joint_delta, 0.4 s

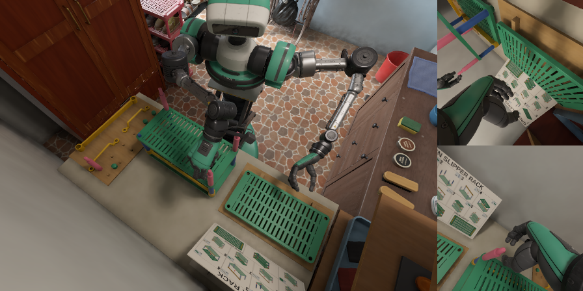R joints 117 -10 -83 48 66 -91 65, 601 111 1156, 1 -1 -100, 98 -18 1, 29, tips 15 25 124, 24 68 125, 6 69 125, -10 41 65, -21 39 59. L joints 65 115 -77 123 4 6 -14, 477 460 1013, 91 37 -19, -29 90 33, 34, tips 15 -23 125, 21 -71 125, 4 -71 125, -12 -72 122, -27 -74 109. Torso joints 242. Base. Camera 822 240 1820, -43 -17 -89, -39 92 1

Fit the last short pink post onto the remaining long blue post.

R492692478677517502514504t500498500i500502500m500502500r500500500l500500500 L500502501500501502501499t500500500i500499500m500500500r500501500l500500500 T499 B500500500
